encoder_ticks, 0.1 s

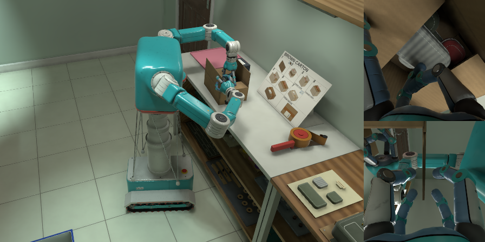R joints 60 57 -65 112 -10 39 37, 368 -32 173, -25 97 0, -69 -17 71, 38, tips 0 -26 123, 25 0 123, 0 26 123, -26 0 123. L joints 86 42 -67 101 91 -94 -90, 448 112 96, 0 0 -100, 97 25 0, 0, tips 0 -20 90, 91 0 113, 0 -6 118, -89 0 114. Torso joints 353. Base. Camera 20 -1609 1112, 6 79 -61, 100 -6 2
2733,2701,1308,3320,1939,2494,2472,38,0,-26,123,25,0,123,0,26,123,-26,0,123,3021,2527,1289,3196,3080,975,1029,0,0,-20,90,91,0,113,0,-6,118,-89,0,114,353,0,0,2048

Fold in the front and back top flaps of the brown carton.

2733,2702,1308,3319,1939,2494,2473,32,0,-21,123,21,0,123,0,22,123,-22,0,123,3016,2527,1286,3196,3076,980,1027,0,0,-24,85,81,0,120,0,7,111,-81,0,119,353,0,0,2048
